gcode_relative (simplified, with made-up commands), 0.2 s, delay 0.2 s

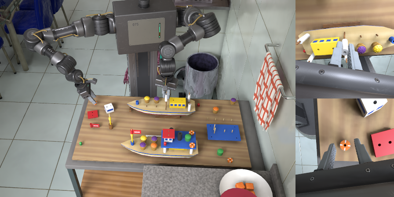R 340 -352 50, 1 39 -92, 100 -1 0, 42. L 503 46 167, 0 1 -100, -51 -86 0, 13. Base. Camera 1683 -233 1328, -71 11 -70, 16 99 -1

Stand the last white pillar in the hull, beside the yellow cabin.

T2 G91 G1 X0.3 Y-0.6 Z-5.2 A0.0 B0.0 C0.0 S0.0
